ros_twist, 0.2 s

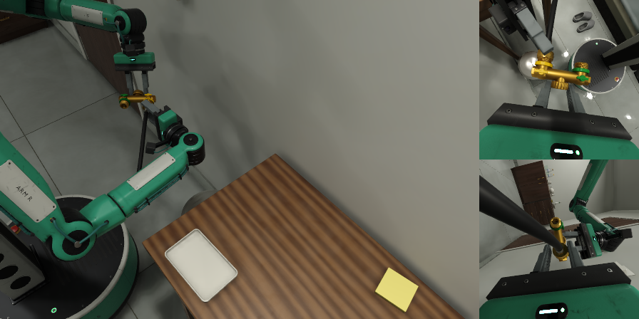R 476 -150 126, -8 100 4, 3 -4 100, 33. L 492 -72 127, -28 -34 -90, -78 63 0, 33. Camera 183 -947 891, 39 48 -78, 77 -63 0

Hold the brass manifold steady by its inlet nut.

right_twist: {linear: {x: -0.001, y: 0.001, z: 0.000}, angular: {x: 0.05, y: 0.06, z: 0.01}}
right_gripper: {position: 0.017}
left_twist: {linear: {x: 0.000, y: 0.000, z: 0.000}, angular: {x: 0.00, y: 0.00, z: 0.00}}
left_gripper: {position: 0.017}
